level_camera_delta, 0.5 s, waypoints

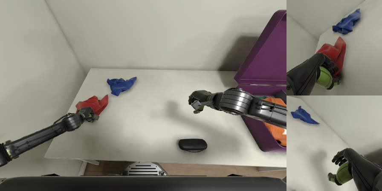R 253 464 290, 2 100 1, -11 -1 99, 36, tips 15 21 124, 21 73 126, 4 72 125, -13 73 122, -27 75 109. L -340 659 330, -1 100 8, 19 8 -98, 18, tips 14 -21 125, 21 -56 125, 4 -54 125, -13 -52 122, -27 -54 110. Base. Head 0 52. Camera 676, 0 79 62, 100 0 0

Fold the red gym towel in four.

R500500500500500500501t500500500 L499506499500500500485t502489498i500511498m500508499r501504500l500505499 B500500500 E499500
